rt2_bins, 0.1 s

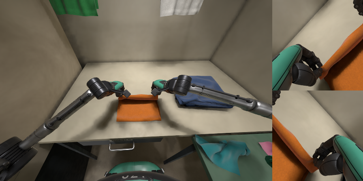R 481 -141 932, 13 3 -99, 95 29 13, 0, tips 16 49 121, 21 61 126, 3 56 125, -13 53 122, -27 54 109. L 478 68 933, 13 -4 -99, -95 30 -13, 0, tips 17 -47 120, 21 -62 126, 4 -57 124, -13 -54 122, -27 -56 109. Base. Head -3 41. Camera 118 -4 1345, 69 -4 -72, -5 -100 0

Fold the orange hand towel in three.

0 119 128 125 128 127 128 255 128 128 128 128 128 128 128 128 128 128 128 128 128 128 128 119 128 124 128 126 128 255 128 128 128 128 128 128 128 128 128 128 128 128 128 128 128 128 128 128 128 128
